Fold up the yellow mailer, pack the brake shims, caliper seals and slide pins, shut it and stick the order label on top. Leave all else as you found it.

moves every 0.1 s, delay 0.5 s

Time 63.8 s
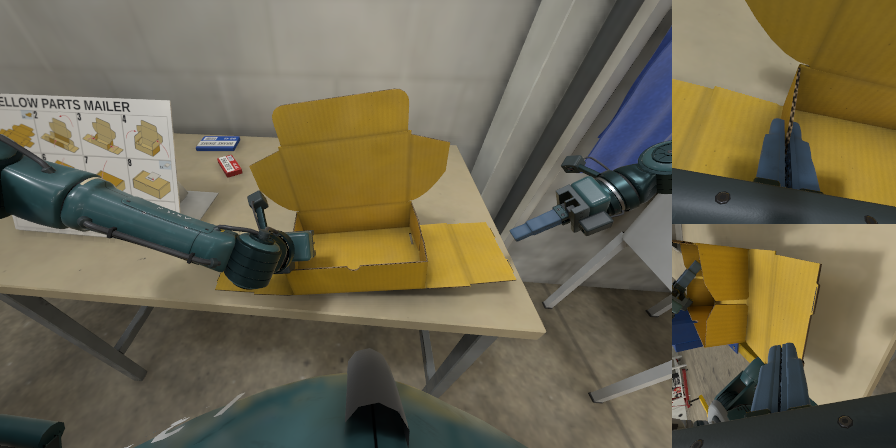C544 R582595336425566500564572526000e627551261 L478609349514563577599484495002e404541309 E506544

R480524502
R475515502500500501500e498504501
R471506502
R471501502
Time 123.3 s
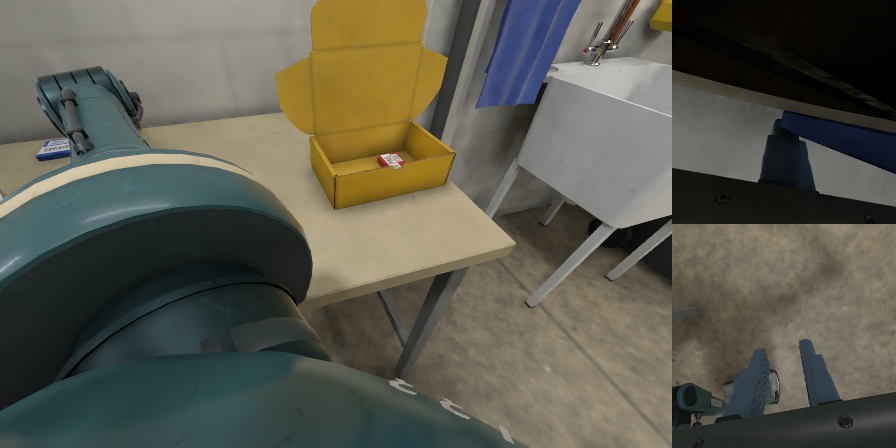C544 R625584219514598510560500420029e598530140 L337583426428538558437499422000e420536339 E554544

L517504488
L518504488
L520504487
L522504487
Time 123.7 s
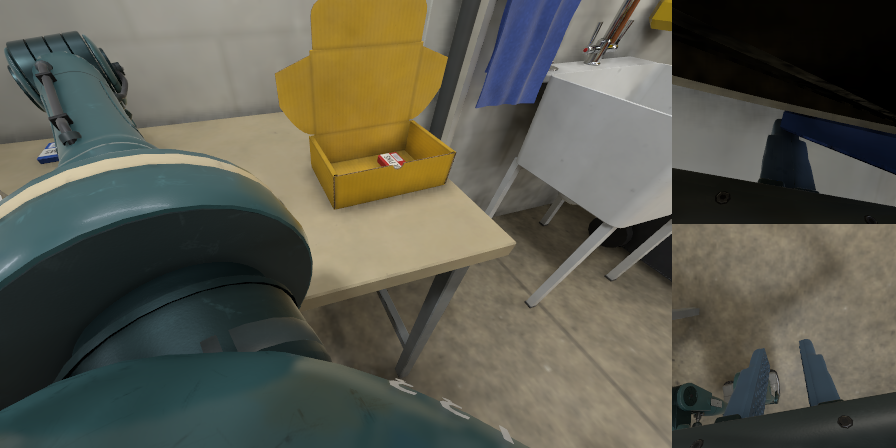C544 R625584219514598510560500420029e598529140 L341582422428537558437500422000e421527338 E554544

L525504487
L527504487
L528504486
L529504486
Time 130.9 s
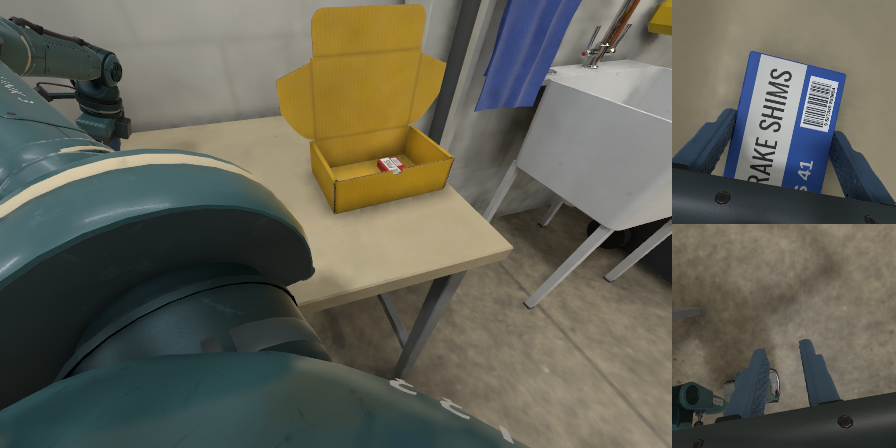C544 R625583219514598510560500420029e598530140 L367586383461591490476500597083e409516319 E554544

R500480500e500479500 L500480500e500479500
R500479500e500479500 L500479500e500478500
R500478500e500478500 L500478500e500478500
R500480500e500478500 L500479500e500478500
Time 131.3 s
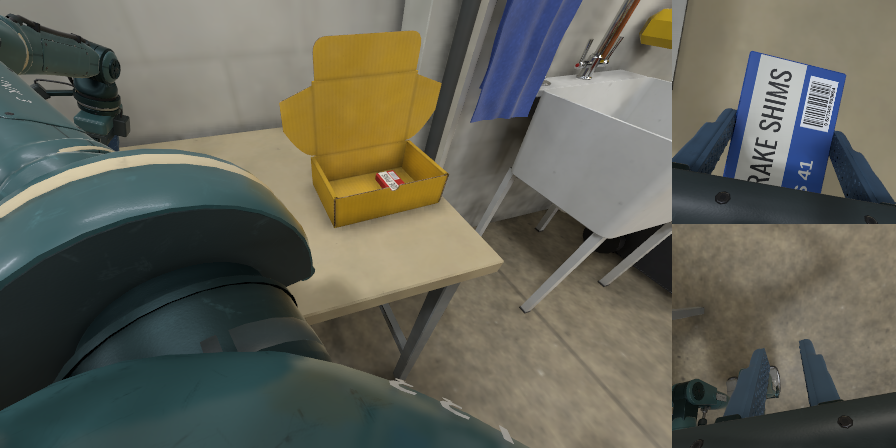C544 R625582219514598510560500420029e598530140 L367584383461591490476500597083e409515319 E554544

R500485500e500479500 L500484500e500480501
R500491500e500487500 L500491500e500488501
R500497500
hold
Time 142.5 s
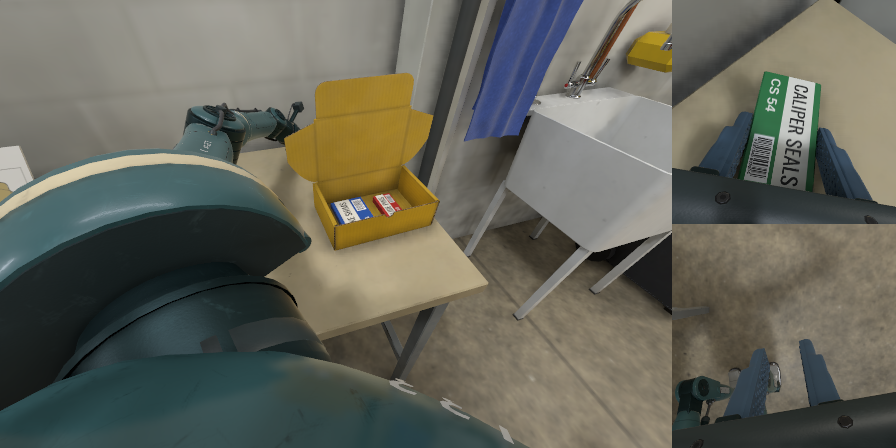C544 R625584219514598510560500420029e598529140 L483617453549570553574500432057e449554353 E554544

hold
L497494497500499500505e487498497
L494487494e477494494
L492483493e477489494
L494484492
L494485491
L493486490
L491484486498500501500
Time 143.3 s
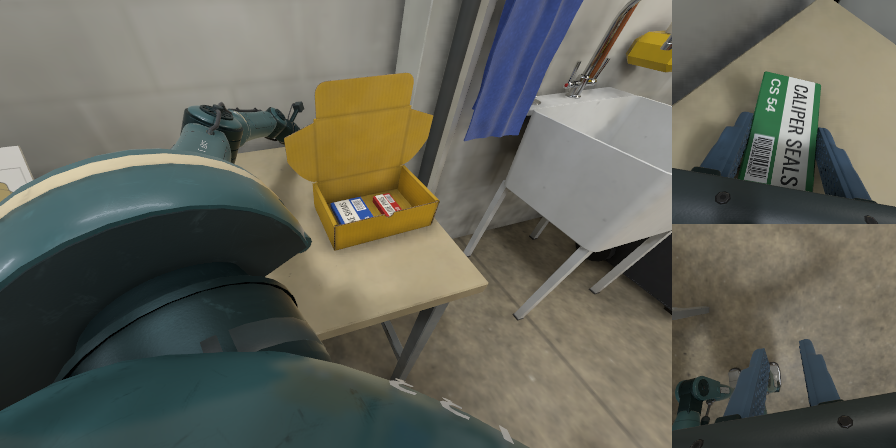C545 R625584219514598510560500420029e598529140 L483616452548570553574500433056e447553353 E554544

L488481479495499503500
L483477467491497505500
L477474457487495508500
L474473452486494510500
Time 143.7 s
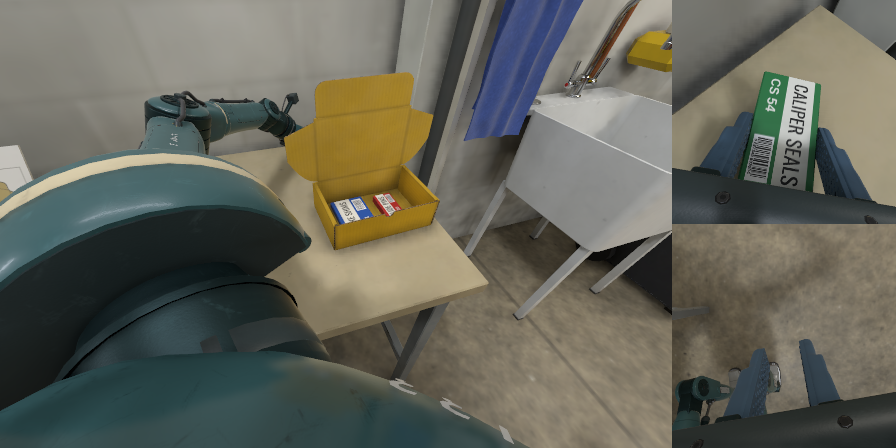C544 R625584219514598510560500420029e598529140 L480609449548570553574500433056e437548350 E554544

L474474450485494510500
L475474449485494510500
L475474449485494510500
L474474449485494510500
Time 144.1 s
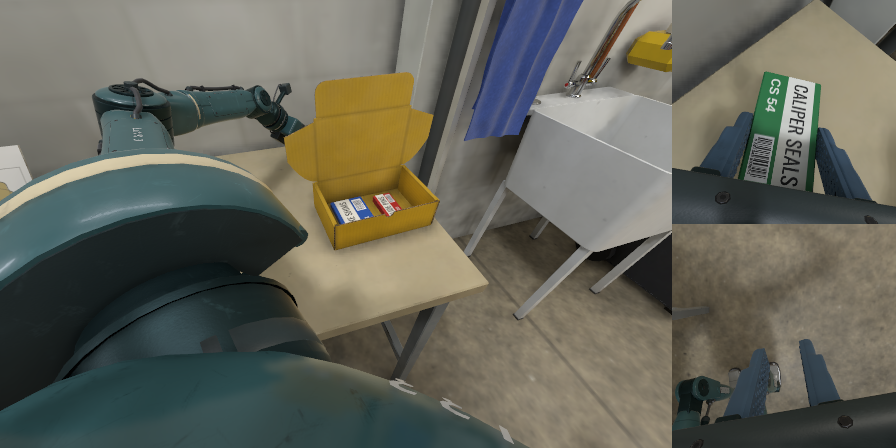C544 R625584219514598510560500420029e598529140 L474601440544575549576499435056e426542343 E554544

L475475449484494510500
L479476447484494510500e489492484
L483477444485493509500e489493483
L492480442489489506500
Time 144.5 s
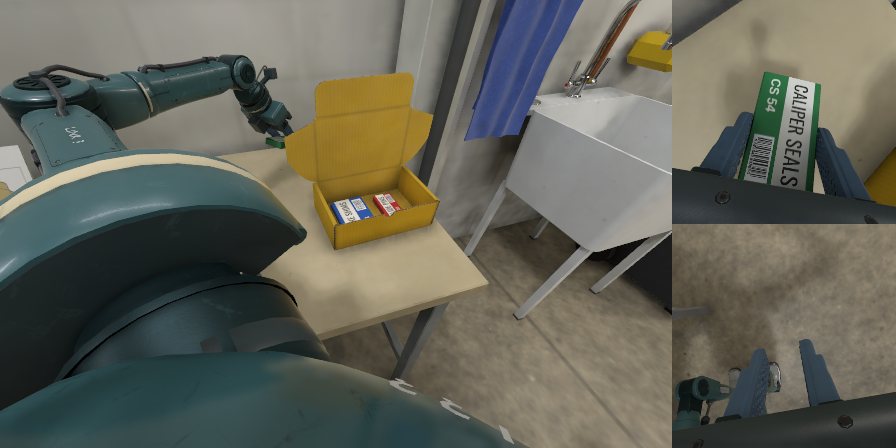C544 R625584219514598510560500420029e598529140 L463589419527589536582498443056e413537332 E554544

L502485441493484503500
L513491442496481501500
L521496447498480500500
L530501457500481499500e499497495
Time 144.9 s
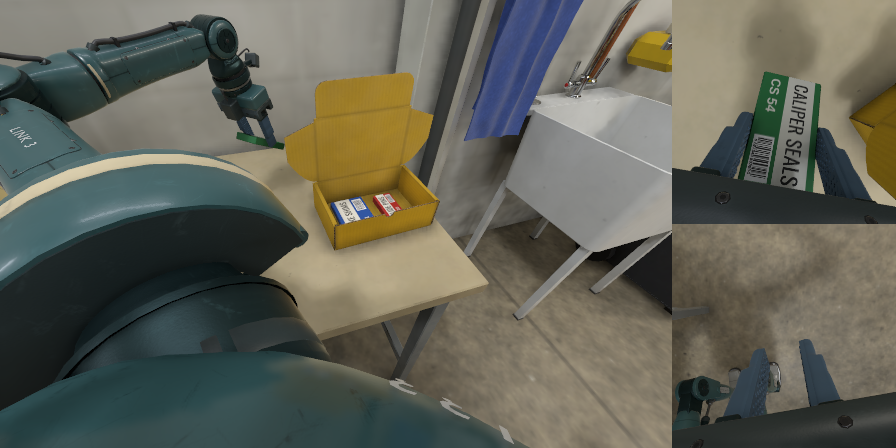C544 R625584219514598510560500420029e598529140 L453578397511598518588499452056e407532324 E554544

L539505468502482499500e506499511
L547509483505484500500e515502530
L552512495507487500500
L555514504508488500500
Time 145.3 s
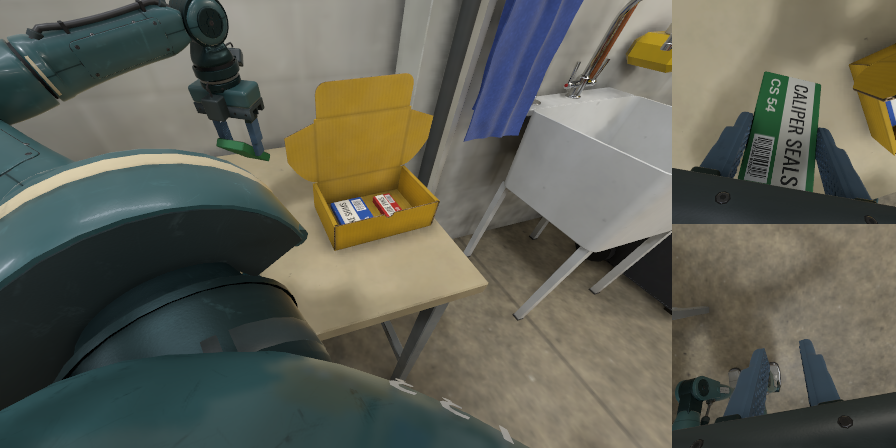C544 R625584219514598510560500420029e598529140 L453571372502599510596501473056e401529313 E554544

L556514509509488501500
L557514511510488501500
L556514511510488500500
L555514511510488500500
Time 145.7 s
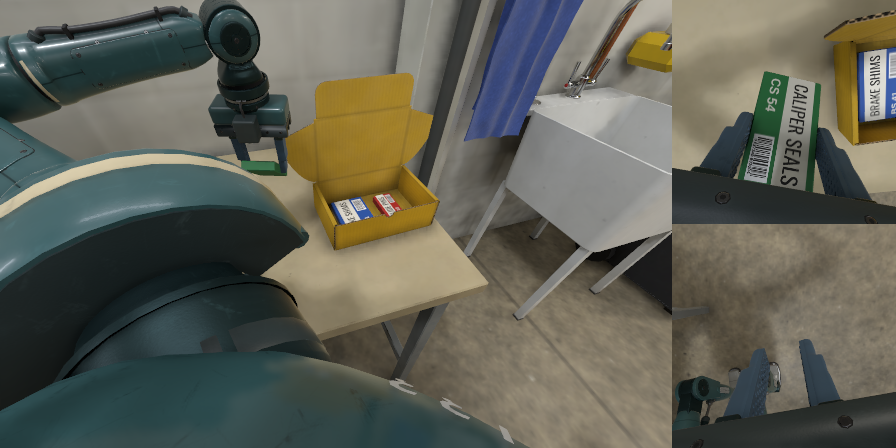C544 R625584219514598510560500420029e598529141 L469573359498599516600502500056e403528316 E554544

L552513510509489501500e568537528
L533508505506493501500e542520514
Le514504504
L500500500
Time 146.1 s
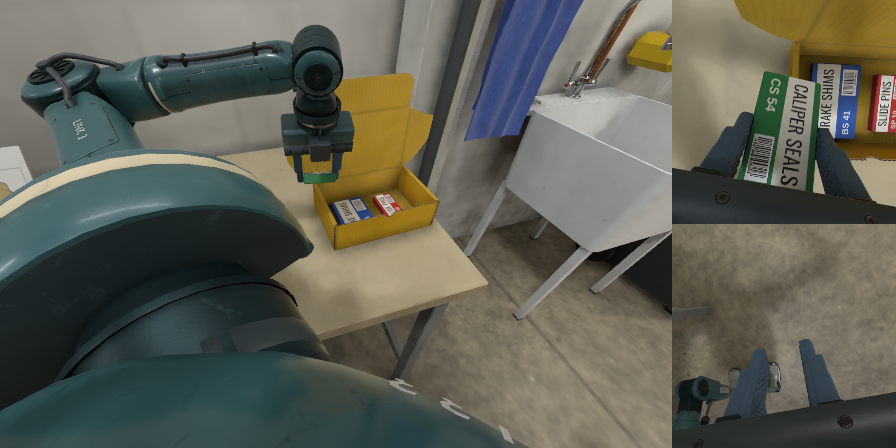C544 R625584219514598510560500420029e598529140 L493579362493596528598502518056e422537341 E554544

hold
L499502502499500500508
L496511509
L494522516500500500500
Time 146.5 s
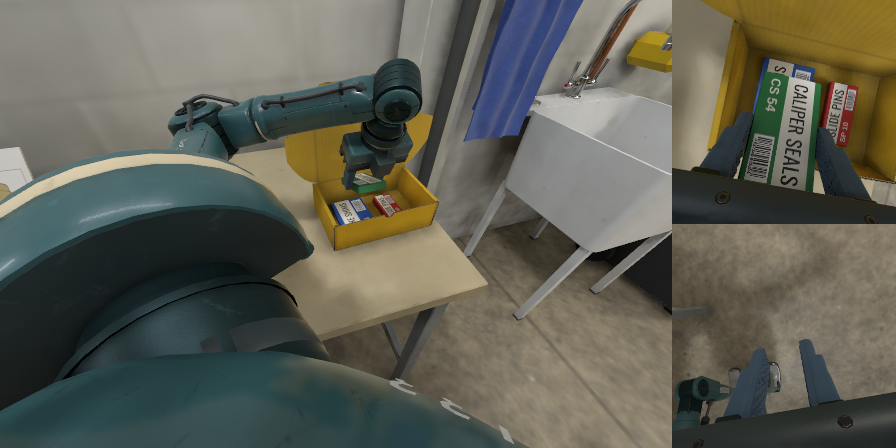C545 R625584219514598510560500420029e598529140 L513585365486591538594500533056e448552353 E554544

L494527517
L495528514
L497527509
L499526504
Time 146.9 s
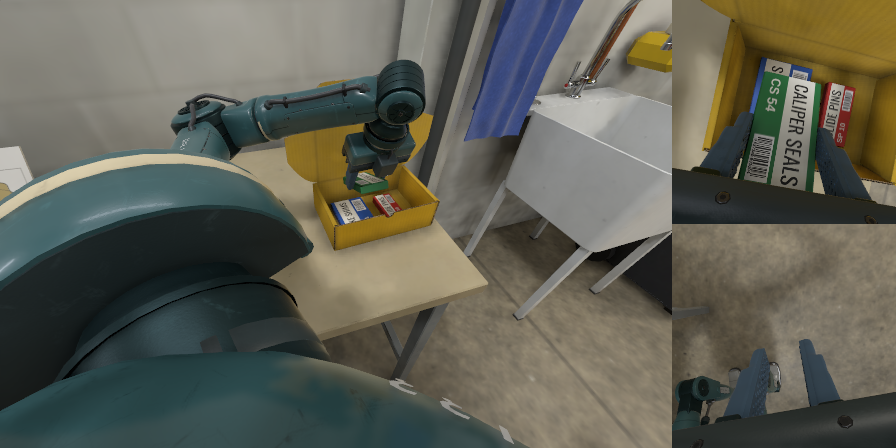C544 R625584219514598510560500420029e598529140 L513585366487591538594500533057e448552353 E554544

L500524501
L500521500
L500517499
L501514498
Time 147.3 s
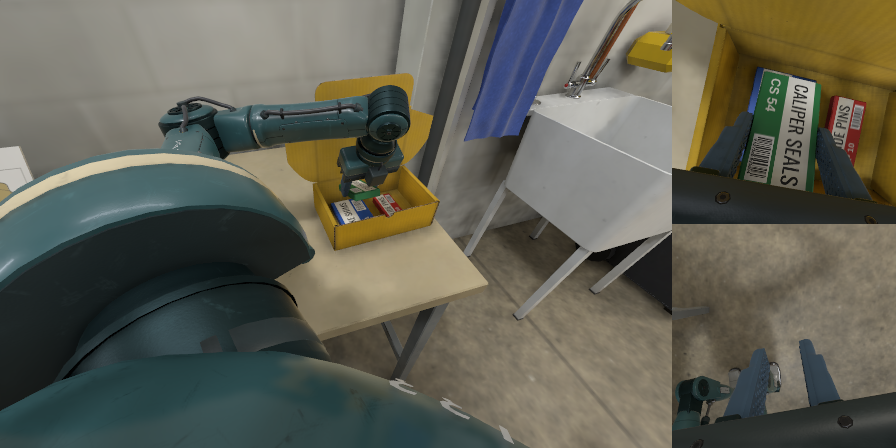C544 R625584219514598510560500420029e598529140 L510596372486591538594500533057e443552352 E554544

L501514498
L500515499499500499510
L500510500
hold
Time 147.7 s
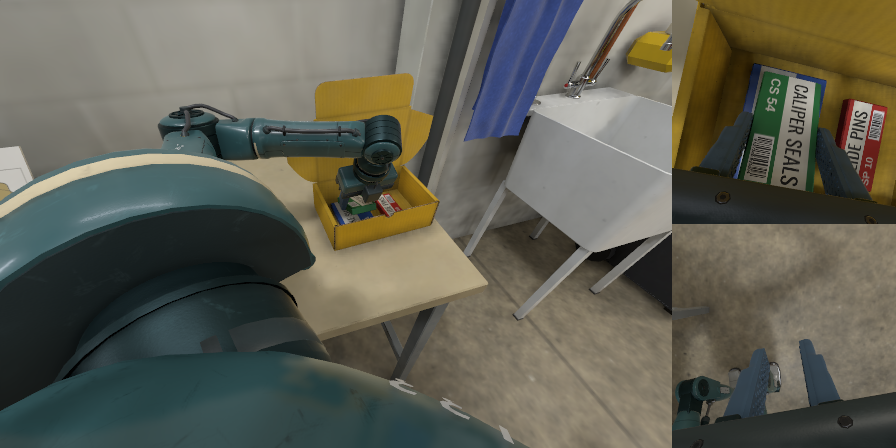C544 R625584219514598510560500420029e598530140 L510606374486591538594500533057e442554351 E554544

L500500500
hold
hold
L502482496
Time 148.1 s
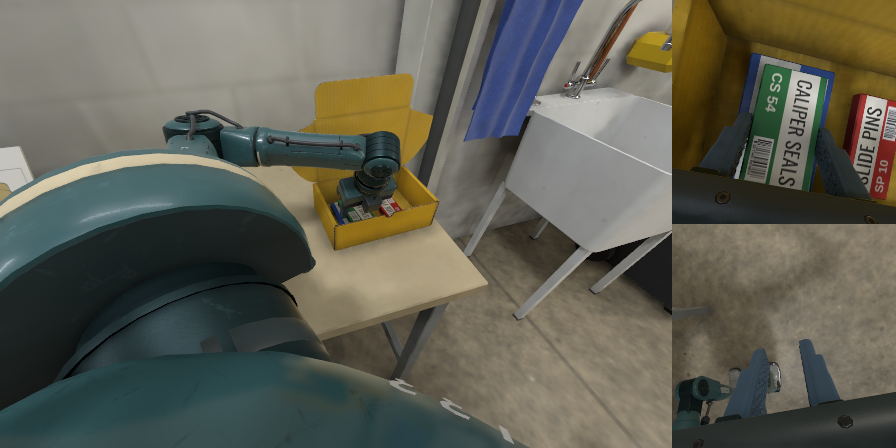C544 R625584219514598510560500420029e598530140 L510612373486591539594500533060e443556351 E554544

L503463491
L505452488
L507452486500502501497
L513459484500511501500
L520468482501521500495e512494505
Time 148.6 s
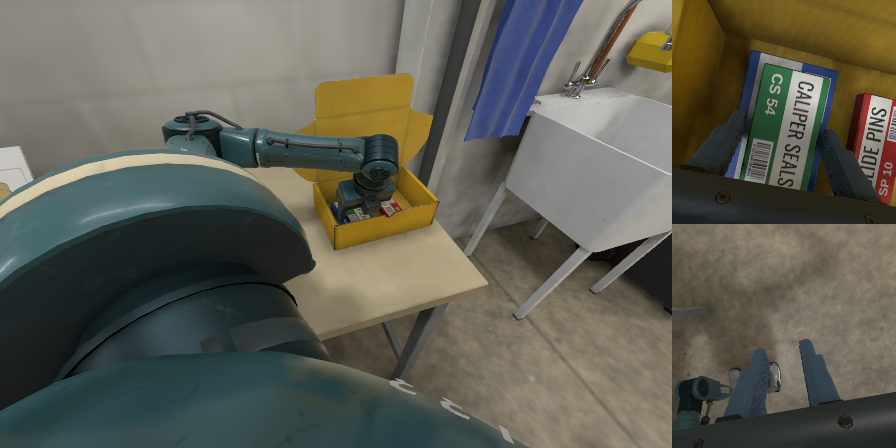C544 R625584219514598510560500420029e598529140 L510613373487591538594500533067e443556351 E554544

L525476480501528500500
L529479478501531500497
L530481477501532500500
L530481477501533500496
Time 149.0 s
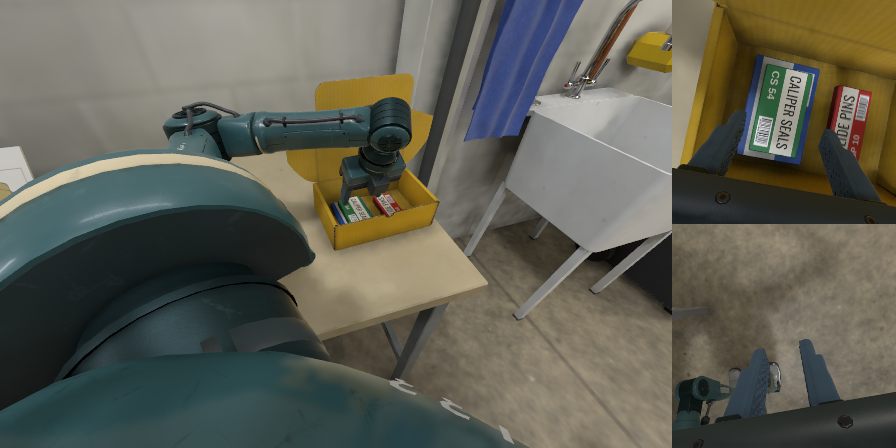C544 R625584219514598510560500420029e598529140 L513595368487591538595500532067e445554352 E554544

L529481477501532500500
L527482478501530500500
L517489486500519500500
L506496495
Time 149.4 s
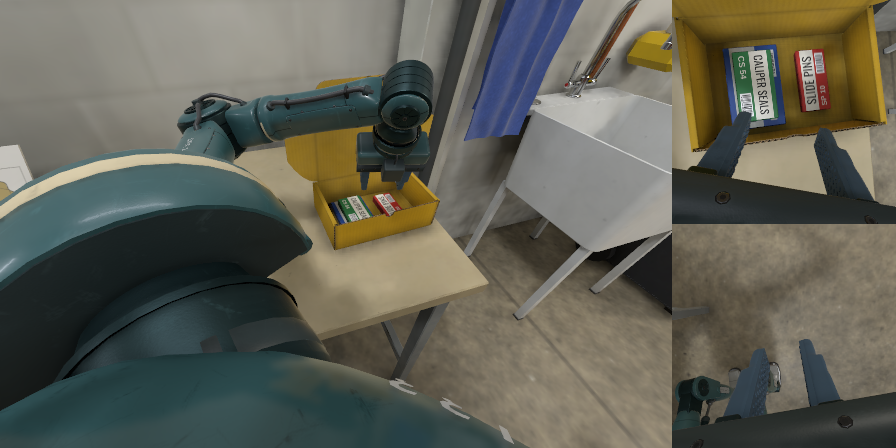C544 R625584219514598510560500420029e598529140 L523582360503591541600500495059e451552354 E554544

hold
hold
hold
B501499504
